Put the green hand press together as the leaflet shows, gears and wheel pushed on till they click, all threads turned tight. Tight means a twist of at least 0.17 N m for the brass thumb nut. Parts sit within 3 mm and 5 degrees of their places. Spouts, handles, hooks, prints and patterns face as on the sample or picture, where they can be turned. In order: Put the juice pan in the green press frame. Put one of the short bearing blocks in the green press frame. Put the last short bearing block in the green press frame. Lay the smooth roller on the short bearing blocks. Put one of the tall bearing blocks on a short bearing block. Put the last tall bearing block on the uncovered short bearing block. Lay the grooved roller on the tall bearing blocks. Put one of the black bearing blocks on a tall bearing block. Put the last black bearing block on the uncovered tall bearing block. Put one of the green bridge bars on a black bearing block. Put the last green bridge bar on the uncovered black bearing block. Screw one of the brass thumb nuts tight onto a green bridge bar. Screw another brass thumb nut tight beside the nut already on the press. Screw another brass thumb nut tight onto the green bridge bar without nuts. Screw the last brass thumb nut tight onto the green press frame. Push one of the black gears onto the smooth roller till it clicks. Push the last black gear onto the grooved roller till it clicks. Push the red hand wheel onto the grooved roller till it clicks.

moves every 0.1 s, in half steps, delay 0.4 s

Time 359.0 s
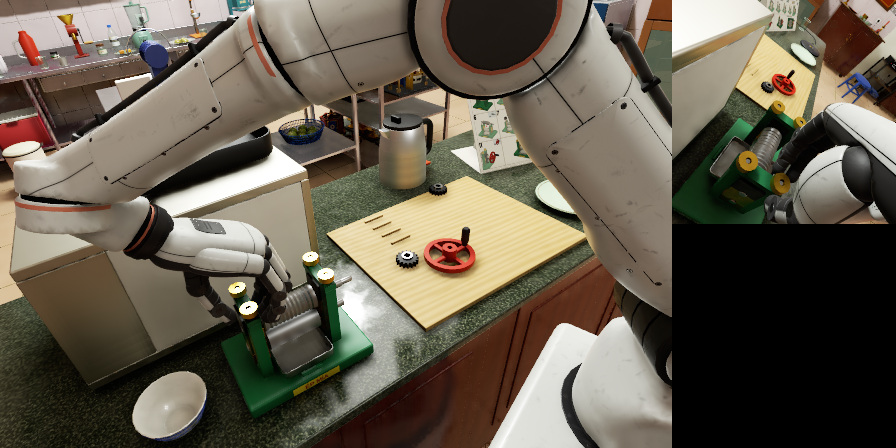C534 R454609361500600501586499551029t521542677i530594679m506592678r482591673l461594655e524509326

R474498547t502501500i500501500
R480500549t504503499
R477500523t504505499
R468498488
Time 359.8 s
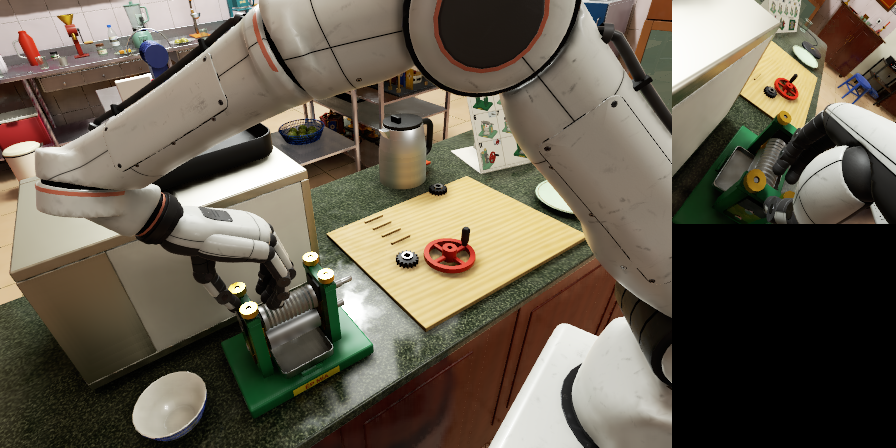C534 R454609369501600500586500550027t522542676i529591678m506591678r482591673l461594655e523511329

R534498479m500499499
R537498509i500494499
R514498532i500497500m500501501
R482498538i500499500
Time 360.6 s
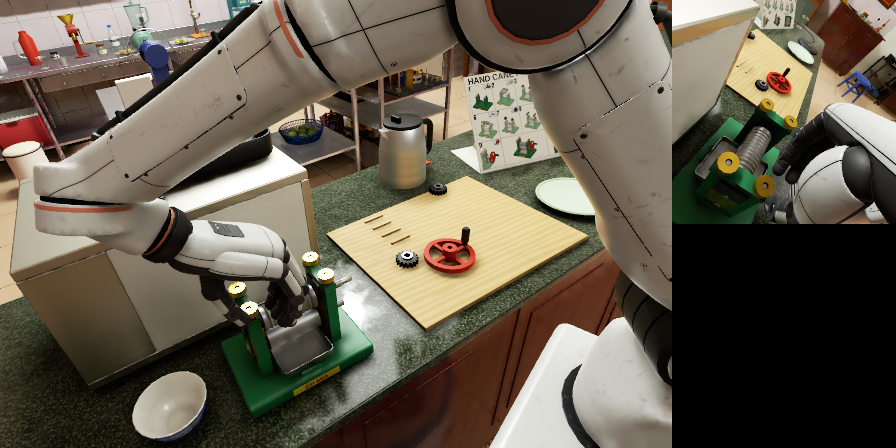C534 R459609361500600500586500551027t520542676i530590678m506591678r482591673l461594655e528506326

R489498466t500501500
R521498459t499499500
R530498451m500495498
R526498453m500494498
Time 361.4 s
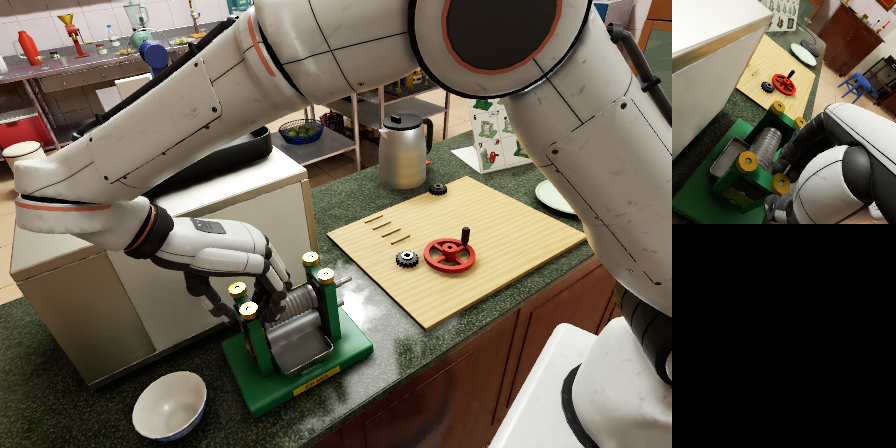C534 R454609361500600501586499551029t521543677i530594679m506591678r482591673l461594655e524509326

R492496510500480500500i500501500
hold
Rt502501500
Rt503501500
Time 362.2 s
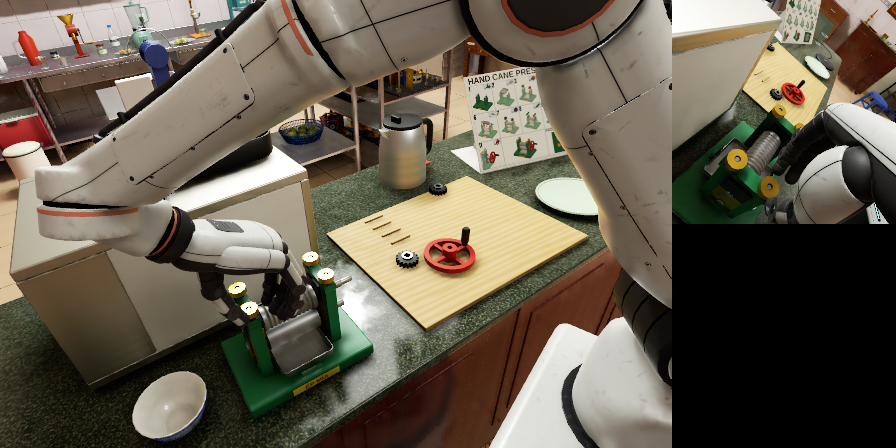C534 R459609362501600500578499562028t519541677i530590678m506590678r482591673l461594655e530505324

R489498502499466503500t503503500
R497496499501478502500t501502500
R502498499t499500500
Rt498499500
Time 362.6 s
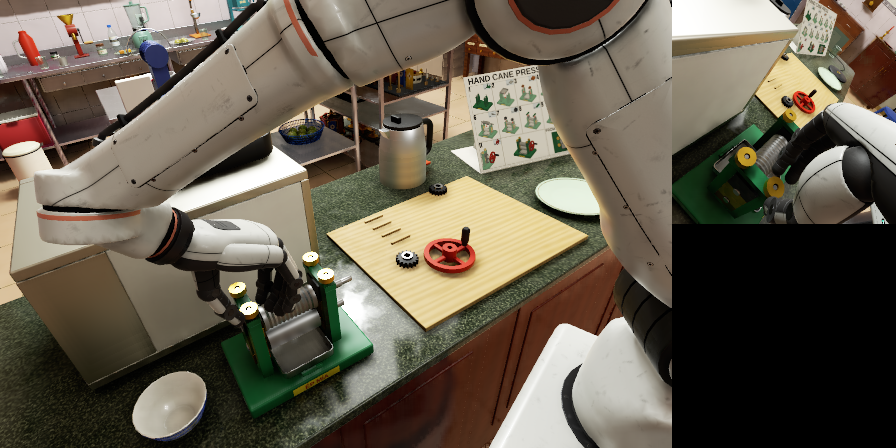C534 R456609363501600500568499573028t522541676i530591678m506590678r482591673l461594655e530504324

hold
hold
R502496499t499502500i500497500m500497500r500497500l500497500
R500496500t499504500i500495500m500495500r500495500l500495500
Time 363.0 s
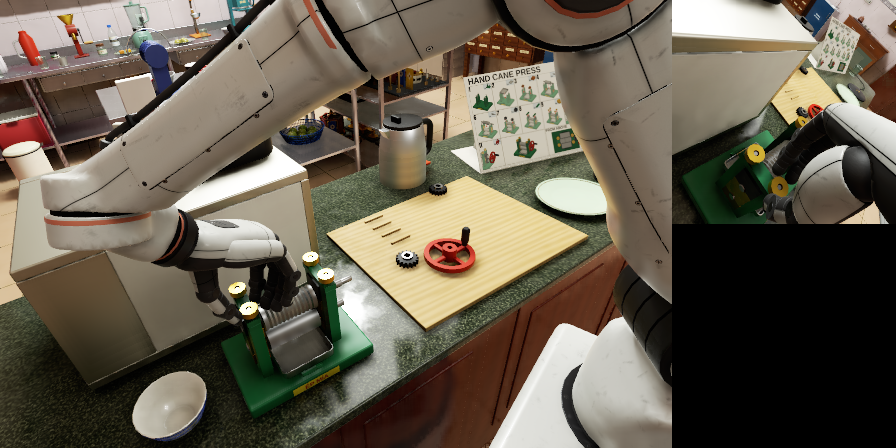C534 R455609363501600500558499581027t522543676i530591678m506590678r482591673l461594655e533503323

Rt500504500i500495500m500494500r500495500l500495500
Rt500504500i500495500m500498500r500494500l500495500
Rt501506499i500496499m500498499r500494500l500494500
Rt502521493i499490496m500494497l500496500
R503500501500502500500t504533487i499483493m500490495
R503498501500514500500t503526491i499487495m500492497
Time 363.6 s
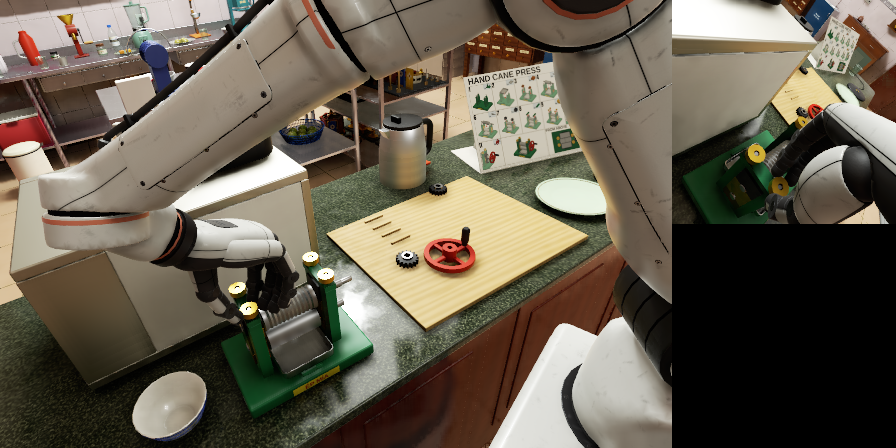C534 R455609363501600500558499581021t521545677i530587678m506587679r482587673l461590655e533503323

R504498502500530500500t502527491i499484495m501490497r500499500l500498500
R504498502500538500500t503530489i498482494m501490496
R506498501500538500500t505534486i498480493m501489495l500499500
R506498501500536500500t506536485i498480492m501488494
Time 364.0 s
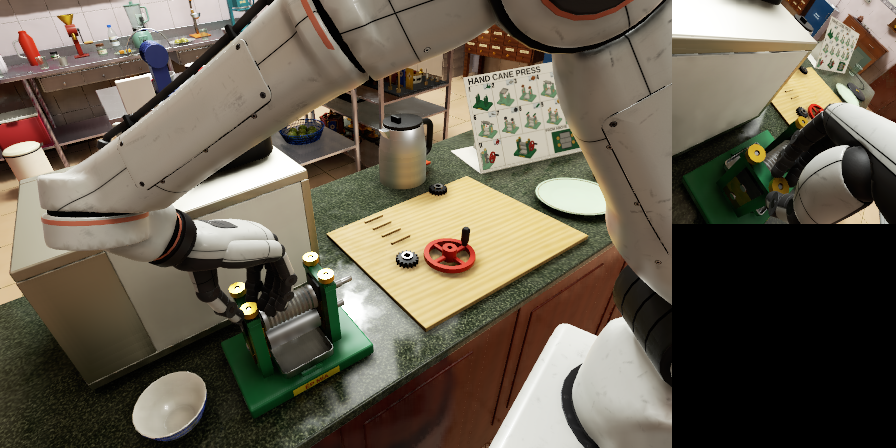C534 R454609363501600500559499581016t522548676i530585678m505586678r482581673l461584655e533503323

R507498500500538500500m501488495
R507498500500538500500
R507498500498538501500
R507498500498538501500
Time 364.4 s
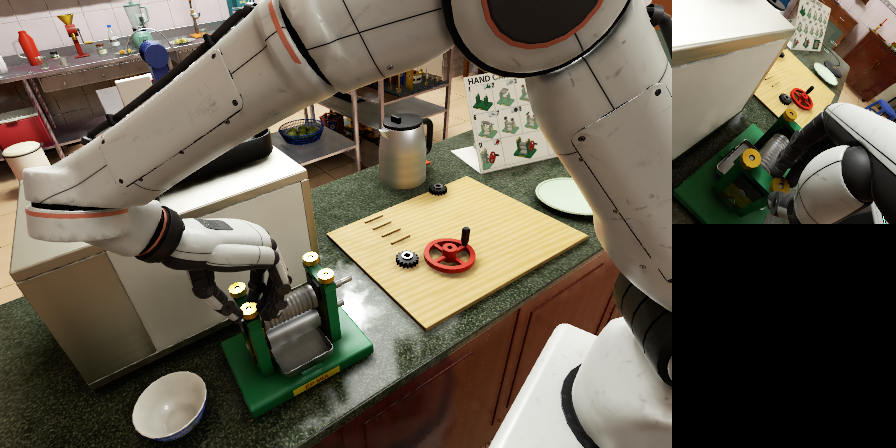C534 R454609363501600501577499564015t519548676i530585678m505586678r482580673l461583655e527507325

R509498499499538498500t510535485
R508498497499538498500
R508498497500538500500
R508498497500538500500
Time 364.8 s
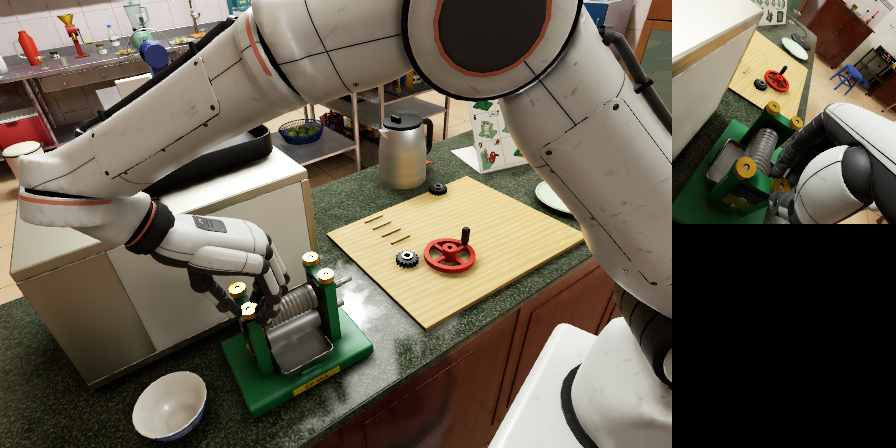C534 R454609363500600501591500541015t517549676i530584678m505586678r482580673l461583655e522511328

R508498497498538501500t513536486m501487494
R508498497497530499500
R507498496497520499500
R507500496500516500500t515536485i498482493m501486494
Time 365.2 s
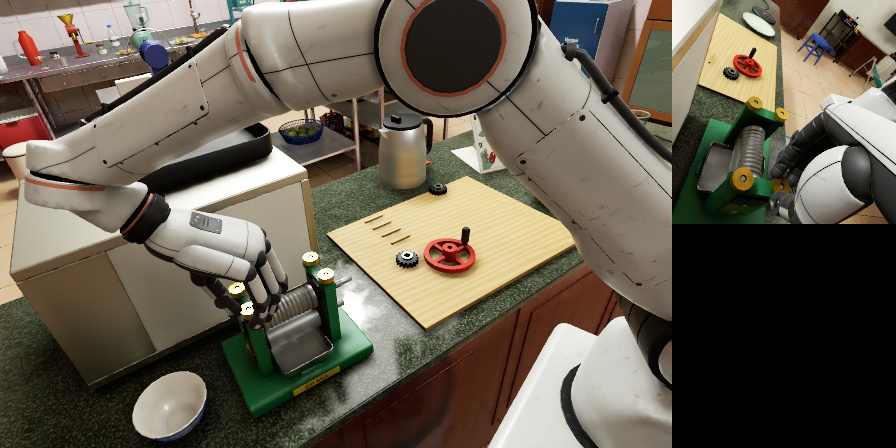C534 R455609364500600501599499515015t516549675i531584677m505586678r482580673l461583655e519514331

R508498494500516500500
R507498493499514498500t517536485
R506500494499514498500
R507498496500516500500
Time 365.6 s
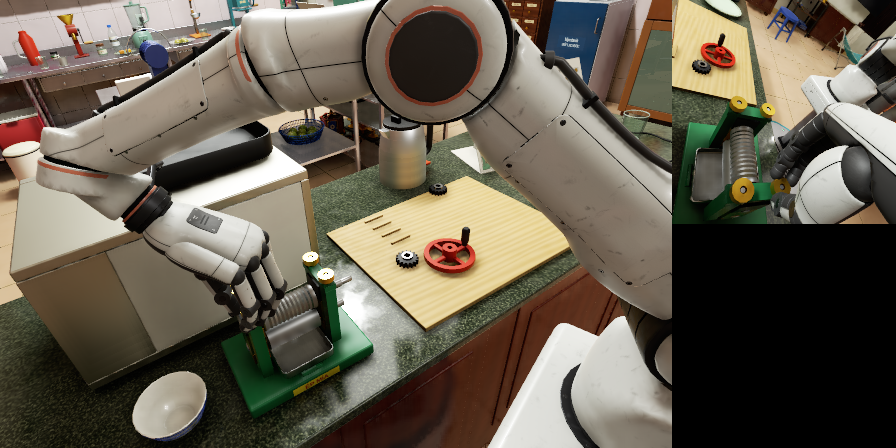C534 R455609364500600500600500495015t515549675i531583677m505587678r482580673l461583655e517517335

R508498494498516501500t518536485
R502498499500496500500
Rt519537485
hold
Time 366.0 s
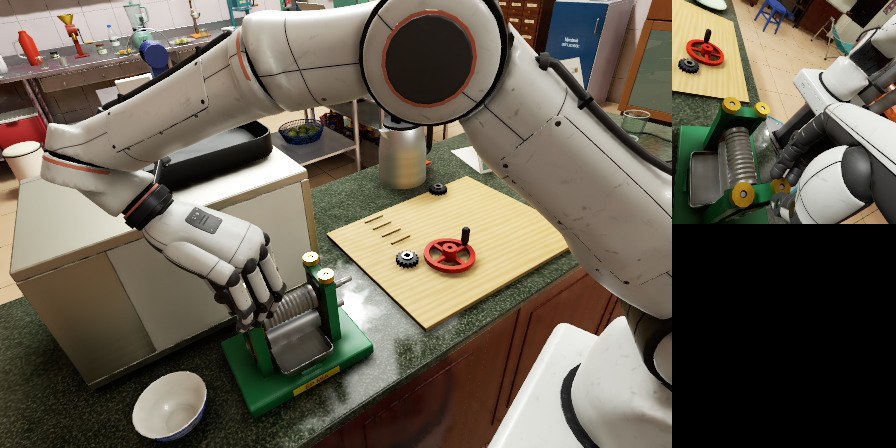C534 R455609364500600501599500485015t515549675i531582677m506587678r482580673l461583655e517517336

R504500499
Rt518535485i497481492m501484493
R504500499499500498500t510520493i498489496m500491496
R504500499499496498500t501502500i500499500m500499500
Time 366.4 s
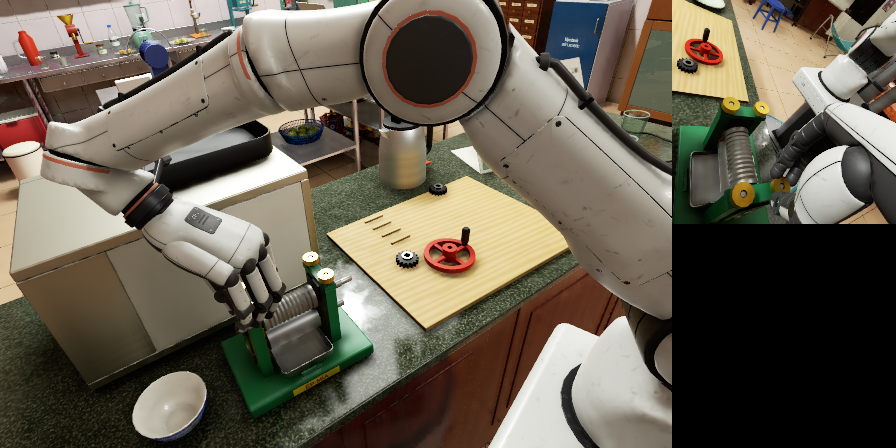C534 R455609364500600501599500487015t517550675i531583678m505587679r482580673l461583655e517517336

R504500499500494500500t500499500i500501500m500501500r500501500l500501500
R504500499500494500500t500499500i500502500m501502500r500502500l500502500
R503500498500492500500t501499500i500502500m500502500r500503500l500503500
R502498499500492500500t501499500i500502500m500503500r500503500l500503500
R503498501500494500500t503494500i500506500m500504500r500509500l500509500
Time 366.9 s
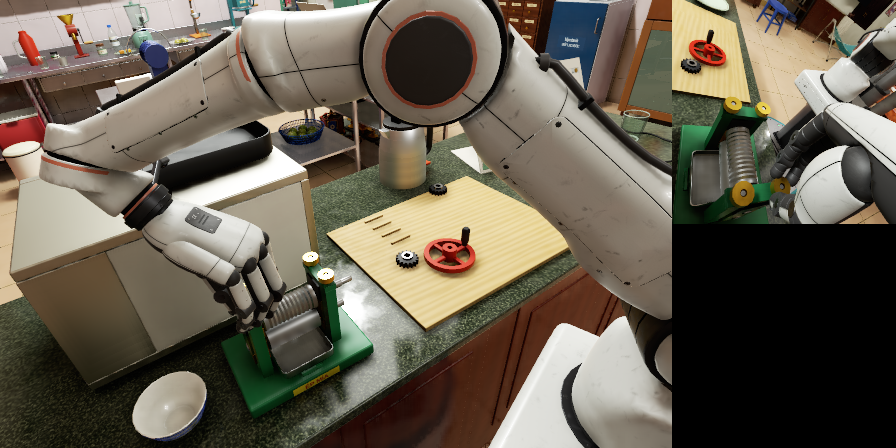C534 R455609364500600501600500490018t516547676i531584678m505588679r482580673l461583655e517517335

R503498501t504494501i499507500m500502500r500510500l500510500
Ri499505500m500501499
Rt502499501i499501500m500499499
hold
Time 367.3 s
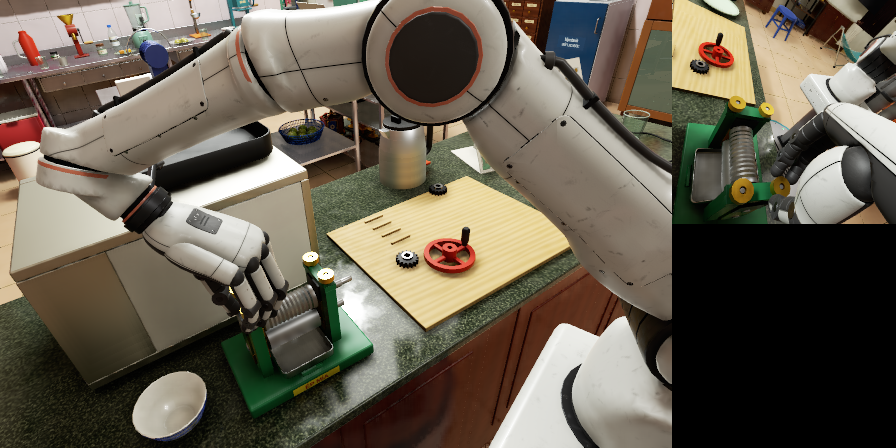C534 R455609364500600501600500495023t517545676i531587678m505591679r482584673l461586655e517517335

R503490501t501496500i499504500m500505500r500505500l500505500
R503474501t501490500i500510500m500510500r500511500l500511500
R507446503500498500500t500486500i500513500m500514500r500514500l500514500
R513418508t500490500
R532414527500496500500
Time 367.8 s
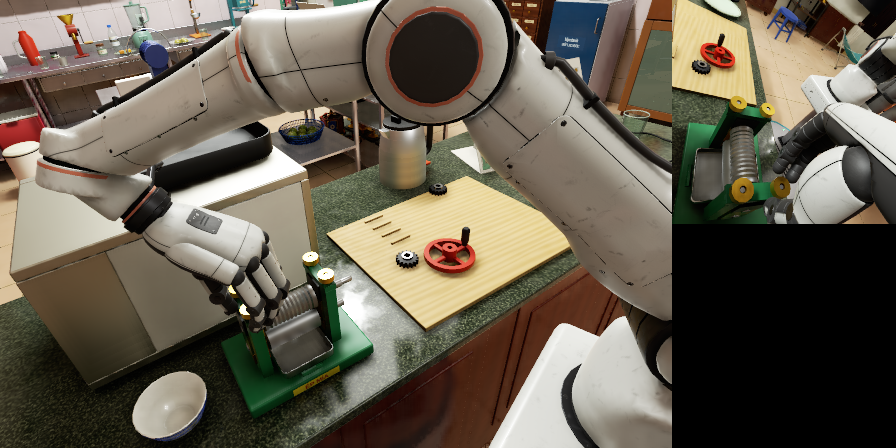C534 R455609364500600501600500496031t521540677i530593678m505592678r482593673l461596655e517517334

R563444554503492501500
R589480575503490501500
R599504583502490499500
R599520583502490499500
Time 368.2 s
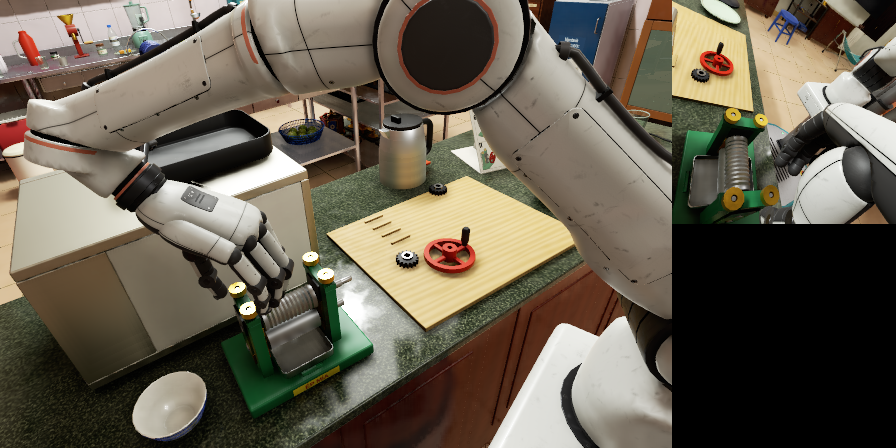C534 R456598365500600501600500497057t521527677i530606678m505606678r482607673l461610655e520514334

R594528579503488498500
R595530581503488498500
R596532582503490498500
R596534585503490498500
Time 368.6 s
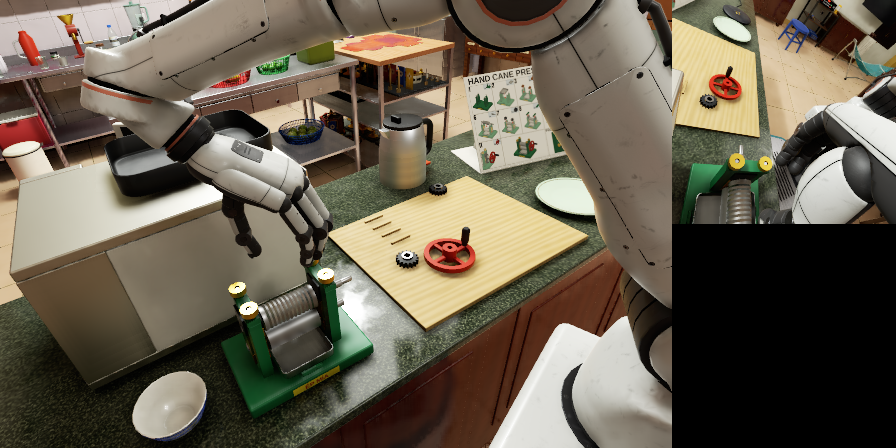C534 R472592379499600502600501504060t521526677i530607678m505607678r482608673l461611655e534504336

R590532584504488499500
R588532588504488499500
R585534590504490499500
R581534592503490498500
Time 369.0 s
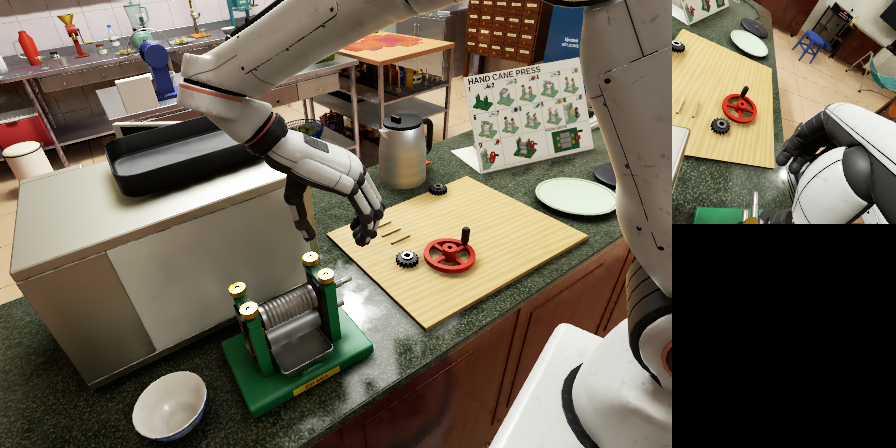C534 R494600398499600503599501513060t521526677i530607678m505607678r482608673l461611655e547498338

R578534595503488498500
R575534597504488499500
R570534600504488499500
R567534604504488499500
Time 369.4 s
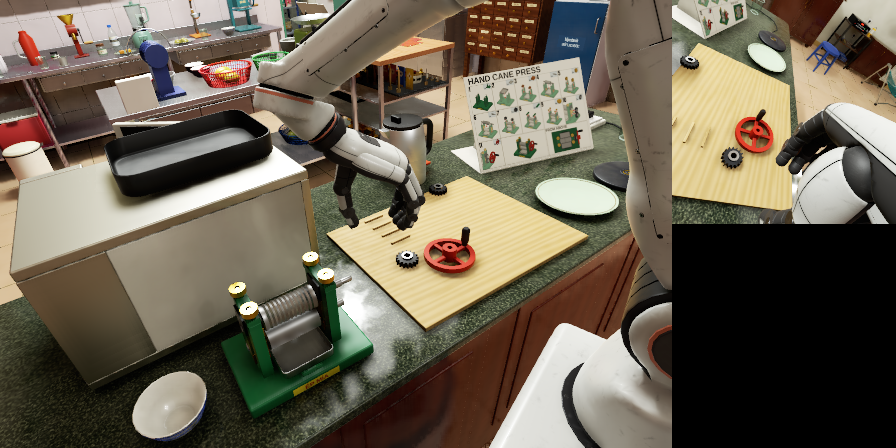C534 R510606415498600504598501521060t521526677i530607678m505607678r482608673l461611655e552497341

R561532606504490499500
R559532605504490499500
R554532609506488501500
R551534612507488500500
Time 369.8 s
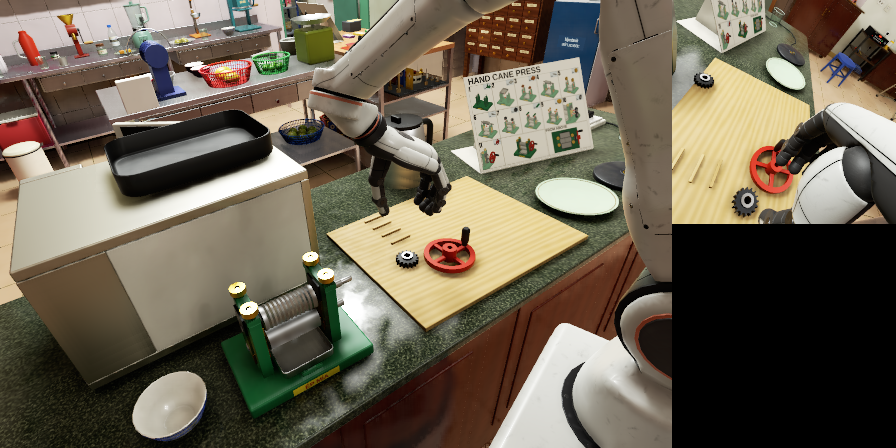C534 R526613436497600505595501530060t521526677i530607678m505607678r482608673l461611655e554499349

R549534612506488498500
R545532610504490499500
R544532612506490501500
R544532612506488501500
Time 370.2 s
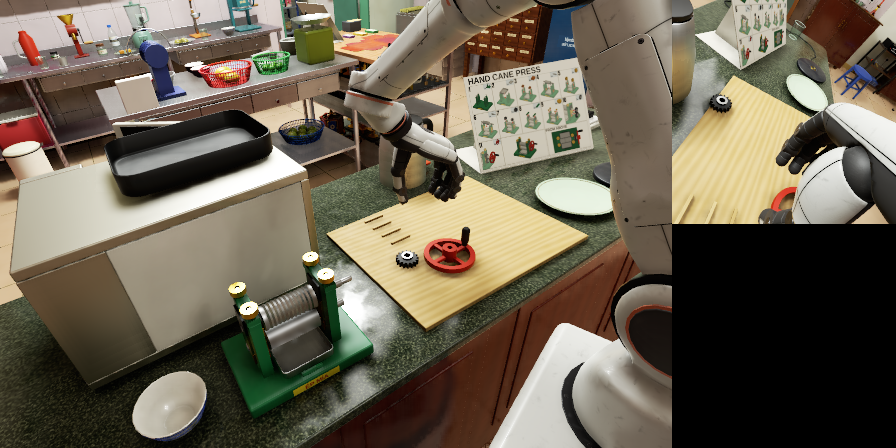C534 R538621459496600505593501538060t521526677i530607678m505607678r482608673l461611655e555504361

R547534613506488501500
R543532606507490500500
R538532595507492500500
R529530572506492501500
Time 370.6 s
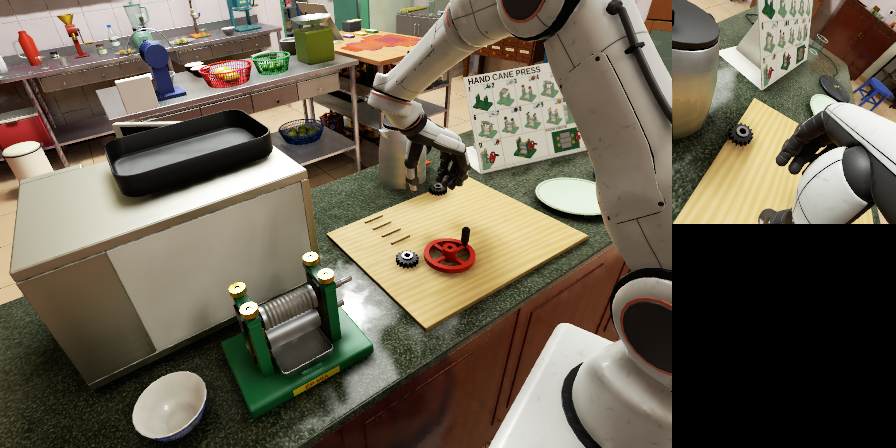C534 R548628483496600506589501545060t521526677i530607678m505607678r482608673l461611655e556514375

R519526543
R508518519
R501508504
hold
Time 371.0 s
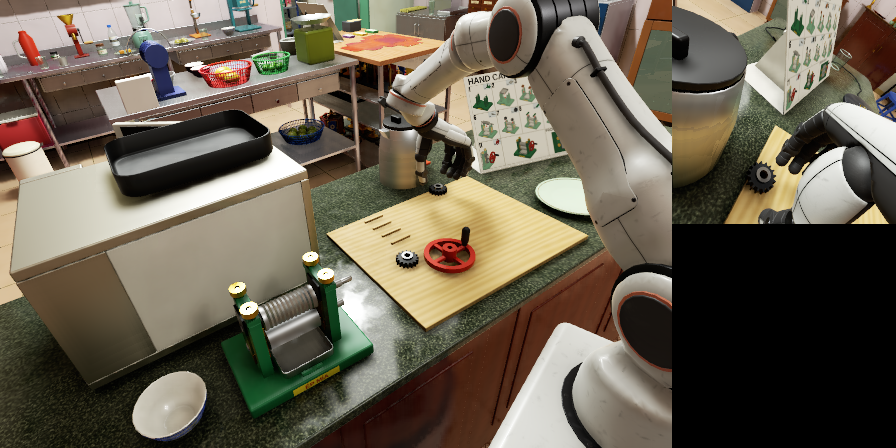C534 R557635506495600507585500552060t521526677i530607678m505607678r482608673l461611655e559528389

hold
hold
hold
hold
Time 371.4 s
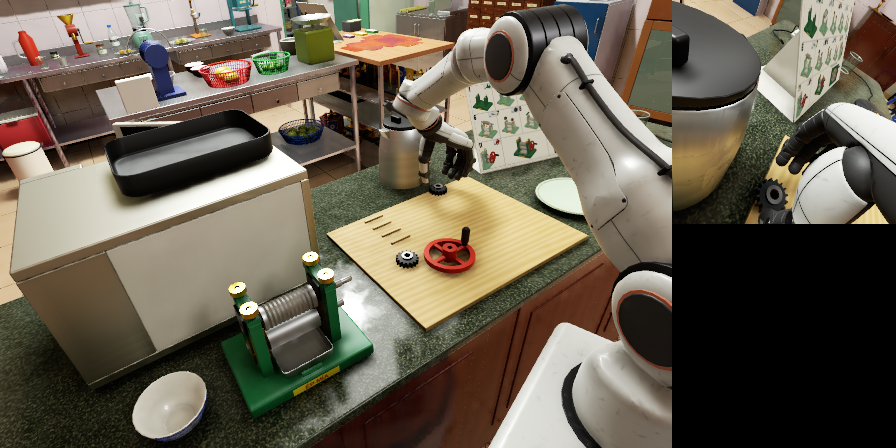C534 R559640512494600508584500554060t521526677i530607678m505607678r482608673l461611655e560534393

R499498496
R497498495
hold
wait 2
R503502498
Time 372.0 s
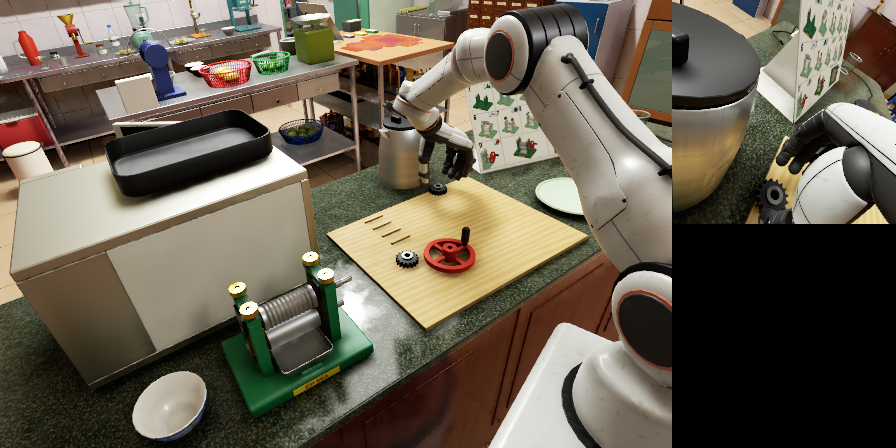C534 R559640512495599509584500554060t521526677i530607678m505607678r482608673l461611655e560533393

R505508497
R504516495
R504522495
R502524496
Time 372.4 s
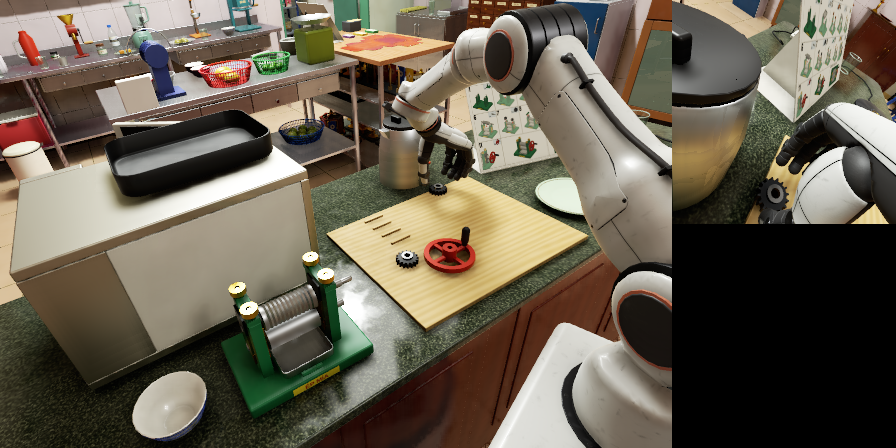C534 R559640512495599509584500554060t521526677i530607678m505607678r482608673l461611655e560533393

R501520497
R499514498
R501510497
hold
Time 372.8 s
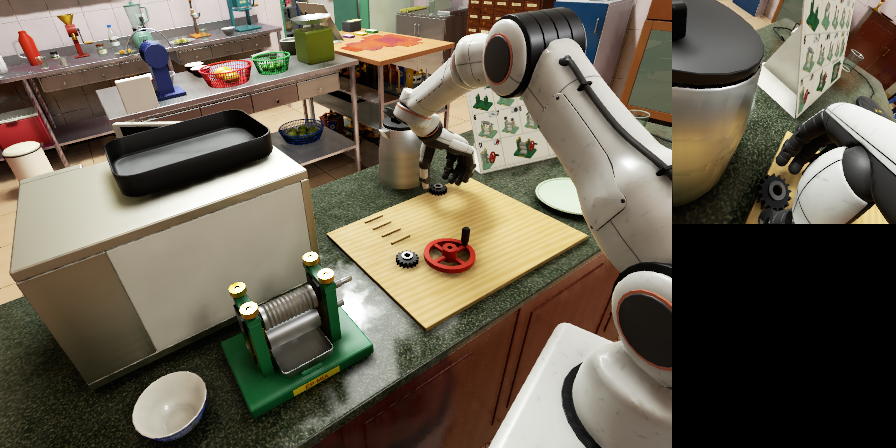C534 R560644512495599509584500554060t521526677i530607678m505607678r482608673l461611655e560534393

hold
hold
R499498498t500507500i500495500m500495500r500495500l500496500
R499500498
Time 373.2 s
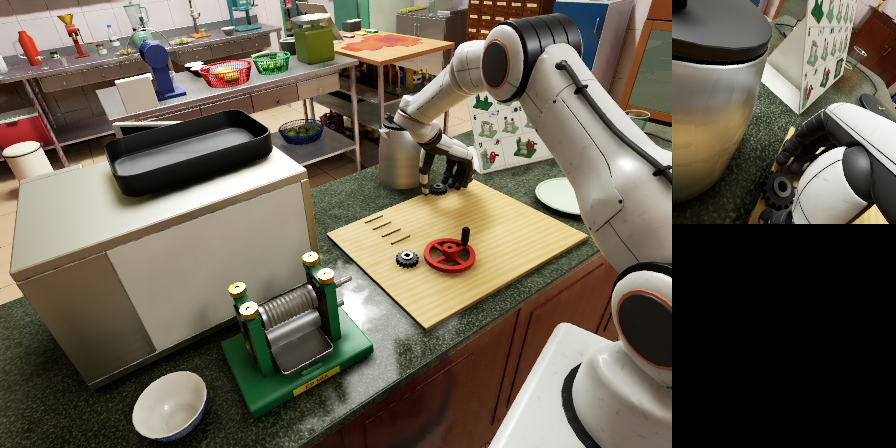C534 R560647512495599509584500554060t521526677i530607678m505607678r482608673l461611655e560536394

Rt500506500i500495500m500495500r500495500l500496500
Rt500504500i500495500m500495500r500494500l500496500
Rt500504500i500495500m500495500l500496500
Rt500504500i500495500m500495500r500494500l500495500
Rt500499500i500495500m500495500r500494500l500495500
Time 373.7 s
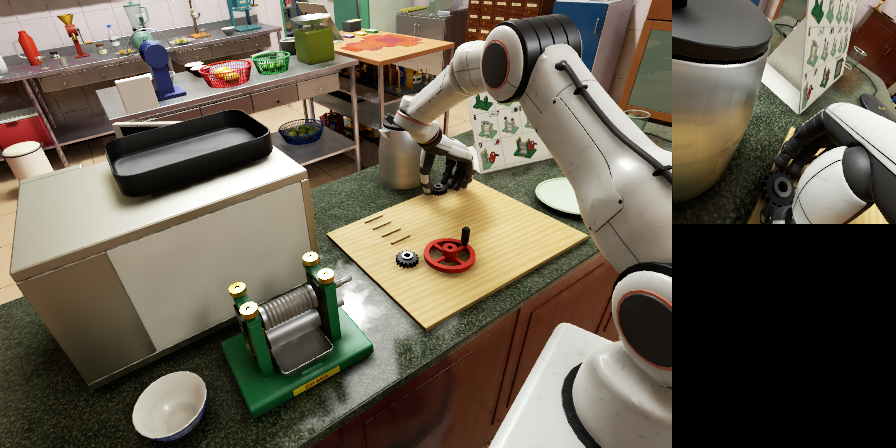C534 R560647512495599509584500554050t521532677i530602678m505604678r482604673l461607655e560537394

R501500497500500500500i499500500m500494500r500494500l500495500
Ri500501500m500494500r500494500l500495500
Rm500494500r500494500l500495500
Rm500494500r500494500l500495500
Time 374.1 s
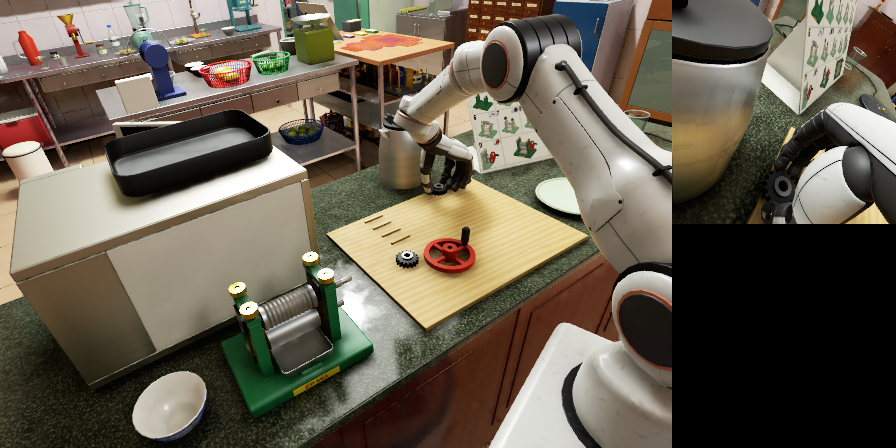C534 R560647512495599509584499554043t521535677i530597678m505600678r482596673l461602655e560537394

Rt500508499i500496499m500497499r500501500l500497500
Rt502524494i499488497m501494497
Rt503537489i499482495m501491496
Rt503539487i499480494m501488495
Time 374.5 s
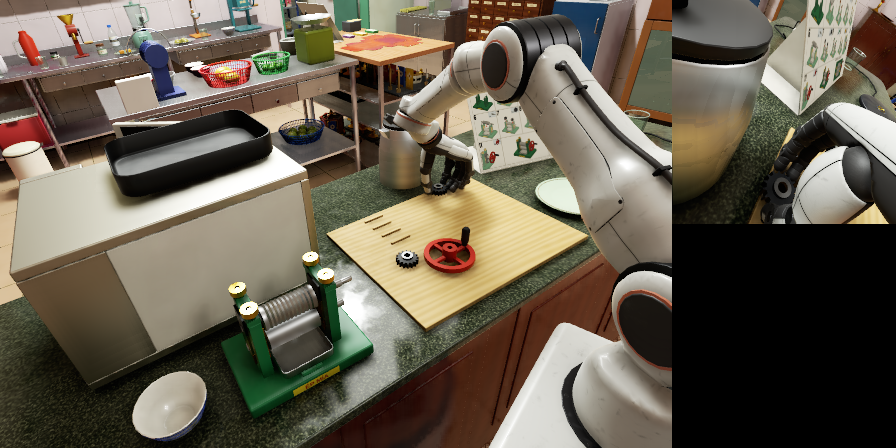C534 R560647512495599509584499554043t521533677i530598678m505595679r482588673l461595655e560537395

Ri499479494m500486495r500499500l500499500
R501498497
R499482496
R498464489497502502500t502534489i499480494
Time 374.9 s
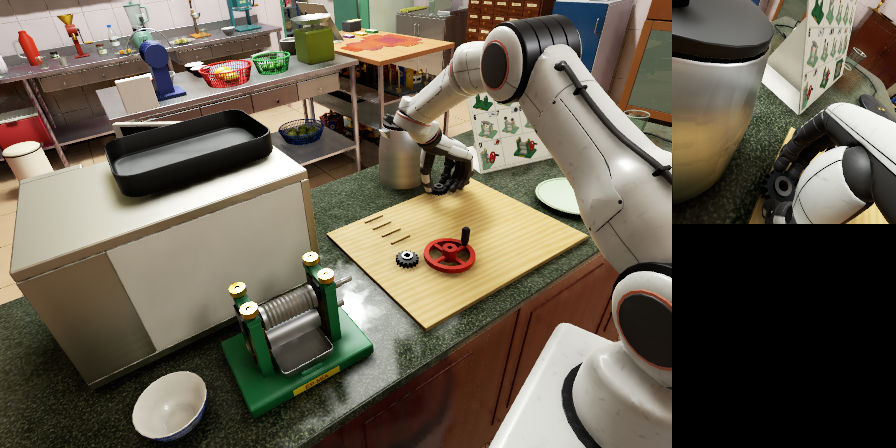C534 R560647512495599509584499554037t522538676i530595678m506596678r482590673l461593655e560537395

R482452462484510508500t501527492i499483495m502488496
R464454425468520514500t502530491i499481495m502487496
R453464404461524517500t502534488i499479494m501486495
R450476394456526520500t502536488m501485495
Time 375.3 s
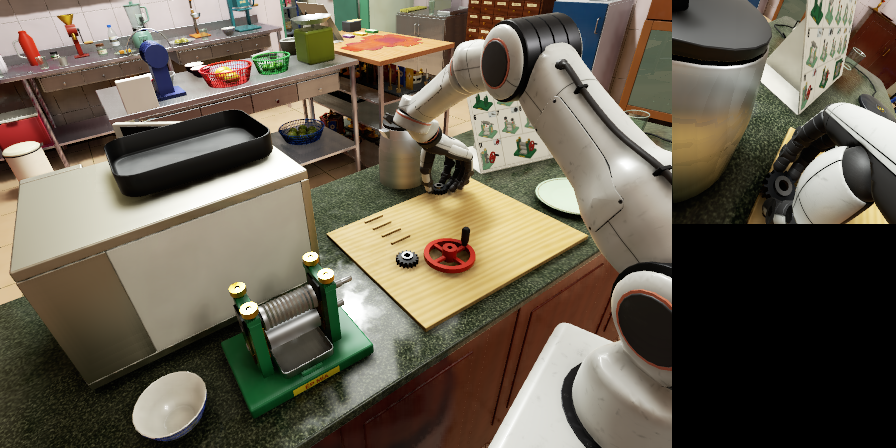C534 R559646511495599509584500554036t522538676i530595678m504596678r482589673l461592655e560536394

R451482391454528521500
R451484391452528522500
R450486389452528522500
R450488389452526522500
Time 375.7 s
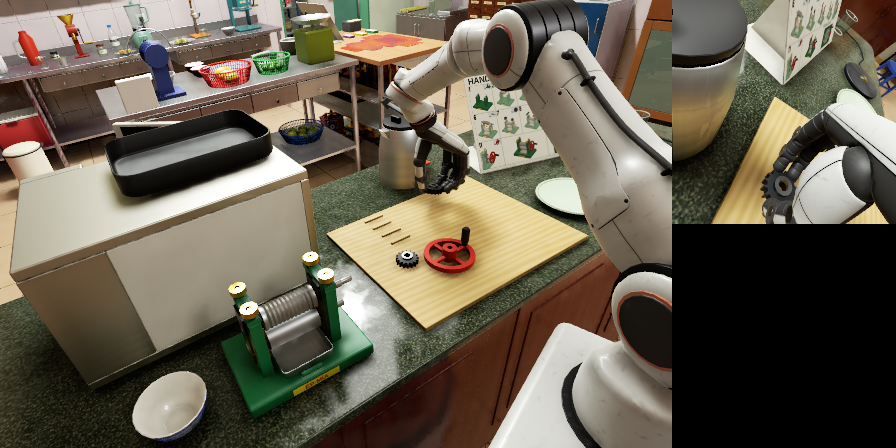C534 R551638494484598488590519539036t522538676i530595678m505596678r482589673l461592655e559531391

R450488386451526523500
R454488389452526522500
R453490387452526522500
R451490384452528522500
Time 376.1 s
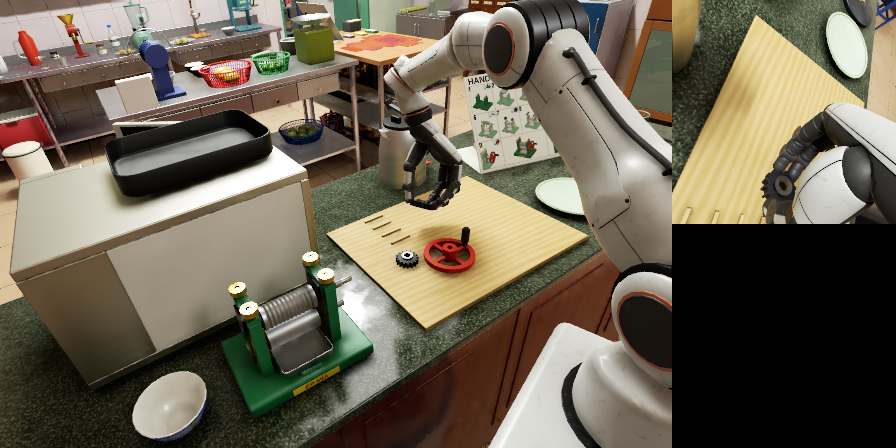C534 R539635470464586464591541509036t522539676i530595678m505596679r482589673l461592655e559531391

R452490385452528522500
R451490384452526522500
R449496380452524522500
R448502383456524520500
